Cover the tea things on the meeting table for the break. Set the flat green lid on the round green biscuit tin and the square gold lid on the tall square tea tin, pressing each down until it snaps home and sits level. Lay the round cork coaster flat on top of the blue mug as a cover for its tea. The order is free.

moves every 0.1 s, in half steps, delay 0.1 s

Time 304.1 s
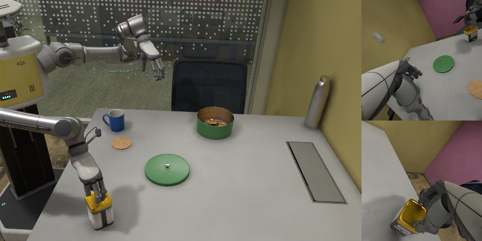C532 R435690434501600499556498417047t513519634i526582635m507582635r490544571e335617450 L469646585499600500432500573104t509510633i525388635m507387635r489387631e428651669

Rt500501500i500499500m500499500
Ri500499500m500501500r500500501
R496506501
R496520501
R498526501
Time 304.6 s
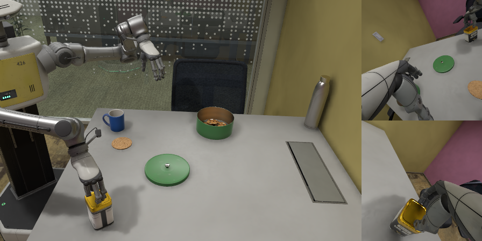C532 R435691434501600499556498417044t514520634i525580635m507581635r489544572e335617450 L469646585499600499432500573104t509510633i525388635m507387635r489387631e428651669

R498524501
R496524501t500501500
R496530499i500501500
R497538499t500503500i500498500m500499500r500500499
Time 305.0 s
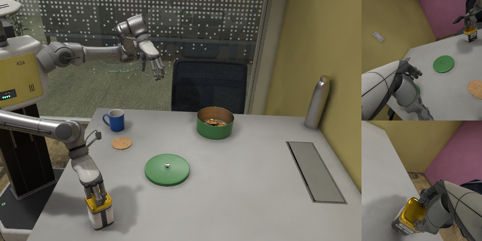C532 R435694435502600499557498418044t514521633i525581635m507581635r489544572e335619450 L468646586499600499432500573104t509510633i525388635m507387635r489387631e428651669

R497546499t500508500i500496500m500497500r500500497
R497554499t501513498i500493499m500494499
R497562499t501515498i500492499m500493499r500500497
R497564499t501515498r500500497
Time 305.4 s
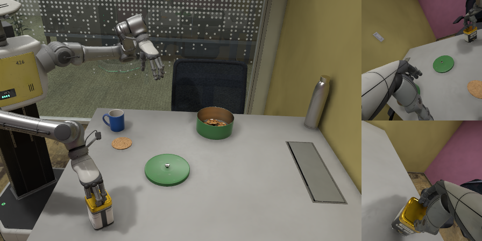C532 R435694435502600500557499418042t514521633i525581635m507578634r489544569e336620450 L468646586499600499432500573104t509510633i525388635m507387635r489387631e428651668

Rt501514499i499492500m500499500r500500497
Rt501512499i499493499r500500497
R499564496t500510500i500493500m500502501r500501497
Rt500509500i500494500r500501497
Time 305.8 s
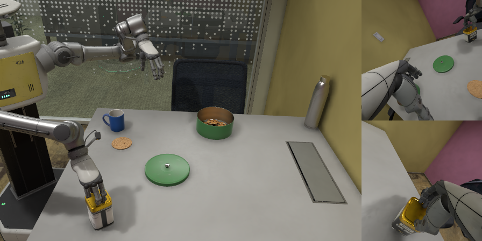C532 R435694435503600500557498418041t514521633i525582635m507575634r489544565e336620450 L468646586500600499432500573104t509510633i525388635m507387635r489387631e428651668

R497554499t500508500m500502500r500501497
R497536499t500508500i500495500r500501497
R497516499t500507500
R496494501t500506500m500501500r500501499
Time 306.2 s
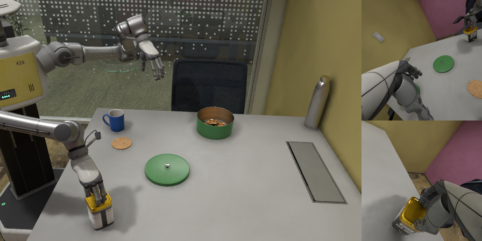C532 R435694435502600500557499418042t514521633i525581635m507577634r489545561e335620450 L468646586499600499432500573104t509510633i525388635m507387635r489387631e428651668

R497468503t500506500i500496500r500501501
R496442501t500503500i500499500m500501501r500500502
R494432502t499495501i500504500m500503501r500497510
R492448503r500496508
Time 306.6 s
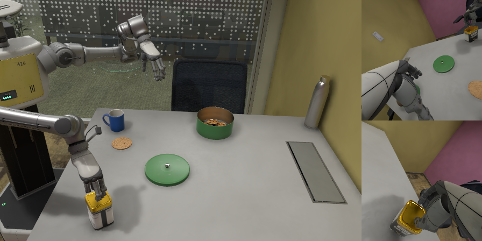C532 R435687435501600499556499417035t515526633i525577635m507578635r489546562e334615450 L469646585499600500432500573104t509510633i525388635m507387635r489387631e428651669

R496470499r500499507
hold
hold
hold
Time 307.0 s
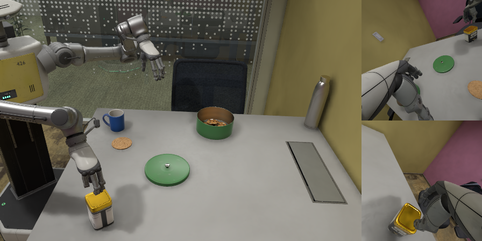C532 R435681435501600499556498417043t514521634i525581635m507580635r489543571e333612450 L469646585499600500432500573104t509510633i525388635m507387635r489387631e428651669

R496498501
hold
Lr499511501
Lr499545493
Li501500500r500563468
Lr501553444
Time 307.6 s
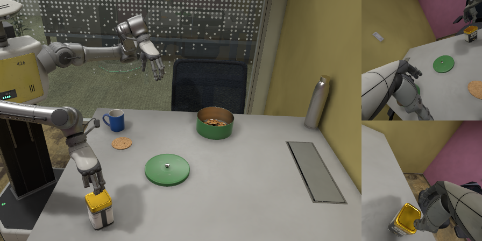C532 R435681435501600499556498417043t514521634i525581635m507580635r489544571e333611450 L469646585499600500432500573104t509510633i525388635m507387635r487419629e428651669

Lr502524450
hold
hold
R494496502i500499500 L497500497t500498501i500501500
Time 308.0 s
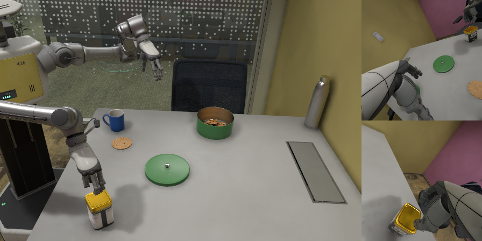C532 R435681435501600499556498417043t514521634i525581635m507580635r489544571e333611450 L469646585499600500432500573104t509510633i526388635m507387635r489457574e428651669

R482490508t499496499i500503500m500504500 L503512482t501494501i500504501m500504500
R468480517t499493499i500507500m500507500 L508528461t501491501i500507501m500507500
R449468525t498490500i500510500m500510500 L515544438499502498500t502490500i500510500m500510500
R437460532t498490500i500511500m500511500 L519556424i500511500m500511500
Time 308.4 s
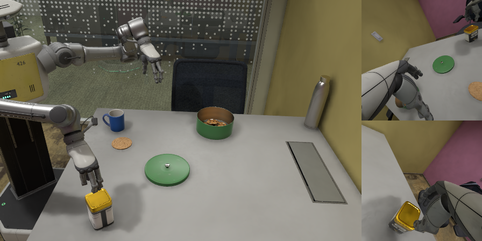C532 R432679436501600499556498417050t513518634i525584635m507584635r489544571e331609448 L470649581499600500432499573098t509505634i526392636m506391635r489457572e429650668

R433458533t498489500i500510500m500511500 L523562416i500509499m500511500
R437462534t498489500i500510500m500511500 L522566415497502499500t500498499i500509500m500511500e532514451
R450468527t498489500i500511500m500511500 L523566412t501495500i500510500m500510500
R466478518t498489500i500509500m500511500 L523566412497502497500t501491500i500511500m500511500
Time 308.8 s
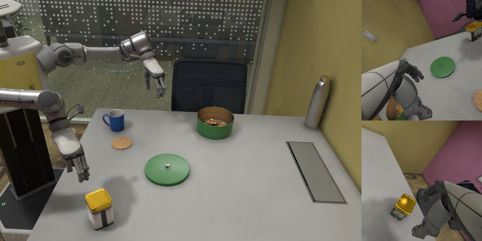C532 R419671443502600498556497417077t511504634i525597635m507598635r489544571e321600444 L475662565499600500433499574076t511498634i526405635m506405635r489457572e435649660

R482488508t498490499i500511500m500510500 L523566412t502489500i500511500m500511500
Rt499493499i500507500m500507500 L523566412497502497500t502489500i500511500m500511500
R496498501i500504499m500504500 L523564412t502489500i500510500m500511500
L523566412499502496500t502490500i500505500m500505500
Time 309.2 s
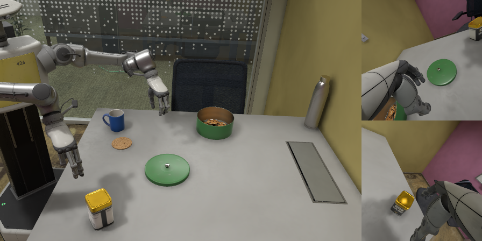C532 R415669445501600499556498417104t509491633i526612635m507611635r489544571e317597443 L481676546499600500434500575050t513486634i526419636m506419635r489457572e442657646

L523566410t502490500i500504500m500504500
L523564410497502497500t500493499i499506499m500505499r500499498
L523564412497502499500t500501500i500501500m500501500r500499499
L521564413497502499500t500501500
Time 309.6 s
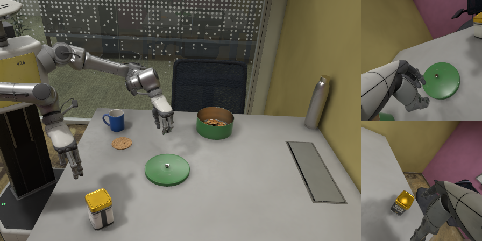C532 R415669446501600499556498417104t509490633i525608636m507612635r489544571e317597443 L487692525500600499435501576029t515473634i525428635m506428635r489456571e445669624

L522564415499502496500t500497500i500501500m500501500
L520558420499502496500t501484497i499507498m500507498r500500498
R496498499 L514546436t500499500i500499500m500499500r500500501
L511530456t499503501
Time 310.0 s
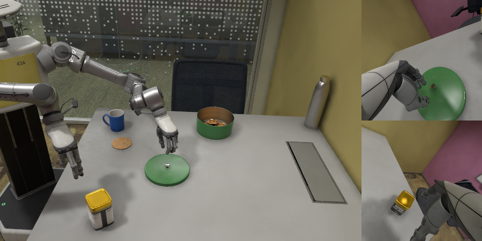C532 R415669446501600499556498417104t509490633i525608636m507612635r489544571e317597443 L491703510500600499436501577024t515470633i525430635m506429635r489456571e445674611

R496498501 L506514479
hold
L497498499
hold
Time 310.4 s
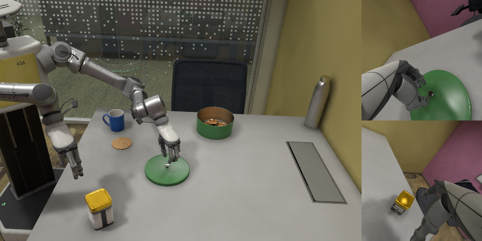C532 R415669446501600499556498417104t509490633i525608636m507612635r489544571e317597443 L493708504501600499436502577030t515473634i525426635m506426635r489456572e444676606

hold
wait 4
L496496501
L494496502
hold
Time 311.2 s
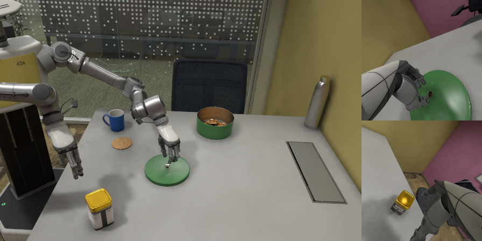C532 R415669446501600499556498417104t509490633i525608636m507612635r489544571e317597443 L493708504501600498436502577030t515473634i525426635m506426635r489456572e444676605

hold
hold
L497514499
L499530498500502500500
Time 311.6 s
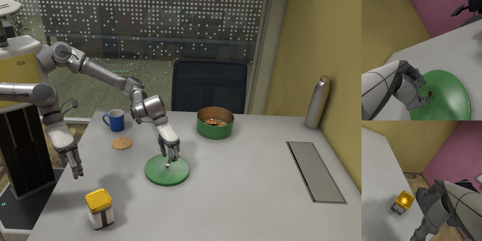C532 R415669446501600499556498417104t509490633i525608636m507612635r489544571e317597443 L493708504501600498436502577030t515473634i525426635m506426635r489456572e444676606

L499536498
L499532498
L498526501
L496520501
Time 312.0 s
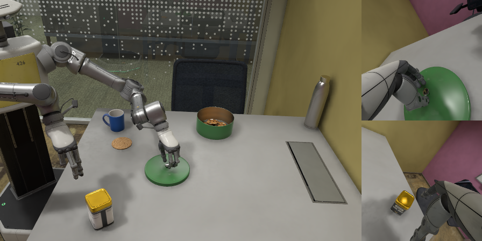C532 R415669446501600499556498417104t509490633i525608636m507612635r489544571e317597443 L493716504501600499437502578030t515473634i525426635m506426635r489456572e442679605

L496512501
hold
hold
Lt501496500i500503500m500503500
Lt501494500i500505500m500505500
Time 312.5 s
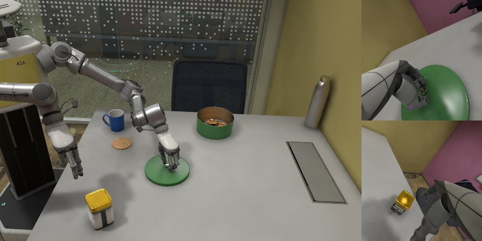C532 R415669446501600499556498417104t509490633i525608636m507612635r489544571e317597443 L493718504501600498437502577030t515472634i525426635m506426635r489456572e442681605

Li500505500
Lt501494500i500505500m500505500
Lt501494500i500505500m500505500
Lt501494500i500505500m500505500
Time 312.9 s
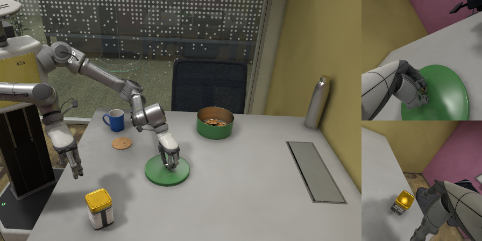C532 R415669446501600499556498417104t509490633i525608636m507612635r489544571e318597443 L493718504501600499437502577020t515469635i526433636m506433635r489456572e442681605

Lt501492499i500501500m500505500
Lt501491499m500505500
Lt501494499i500499499m500502500
Lt501489497i499507498m500503498r500500499
Lt502482494i498511497m500507496r500500497
Lt503476491i498513496m500510495
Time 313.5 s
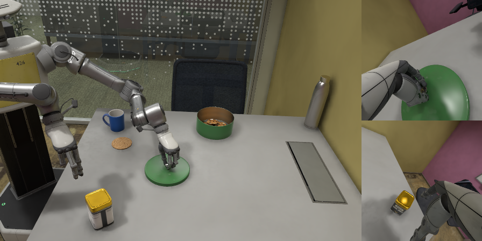C532 R415669446501600499556498417104t509490633i525608636m507612635r489544571e318597443 L493718504501600499437502577014t516465635i526434635m506437635r489456571e442681605

Lt502477491r500500497
Lt502477492i498512496r500500497
Lt502478492i498513496r500500497
Lt502478493r500500497
Lt502478493i497513496r500499497
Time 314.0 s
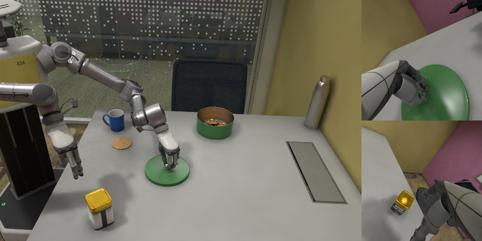C532 R415669446501600499556498417104t509490633i525608636m507612635r489544571e317597443 L493718504501600499437502577012t516464634i526435636m507438635r489456567e442681605

L498486501t502478492r500499497
L498466501t502478492r500499497
L507446508499494498500t502478492r500499497
L523438526499486498500t501484495i498510497m499506497
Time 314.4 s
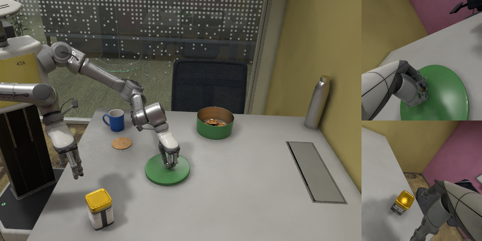C532 R415669445501600499556499417104t509490633i525608636m507612635r489544571e317597443 L493716504501600499437502577011t516464635i526435636m507438635r489455563e442680605

L544442544500478500500t501482494i498511496m499507497r500499498
L560450560500470500500t502480493i498512496m499508496
L569454568500466500500t502478492i498513495m500509496
L572456569500464500500t502478492
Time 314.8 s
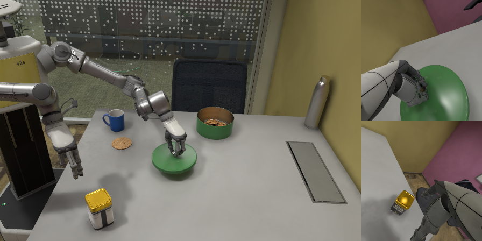C532 R415669446501600499556498417104t509490633i525608636m507612635r489544571e317597443 L502704512501600499426502567011t516464635i526435636m506438635r489454560e445674609

L572454569500462500500t502478492
L572452571499462498500t502478492
L570454570501464497500t502478492
L566456566502466499500t502478492
